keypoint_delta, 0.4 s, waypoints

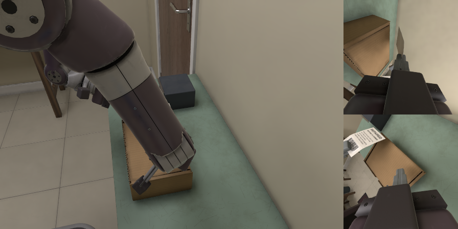R -6 475 424, 0 77 64, 88 31 -36, 0. L -90 430 571, 93 36 -13, 37 -93 8, 0. Base. Camera 596, -1 64 76, 100 1 0

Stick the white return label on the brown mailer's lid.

R500500499496498502504501498 L498521413498502500502494500 B500500500
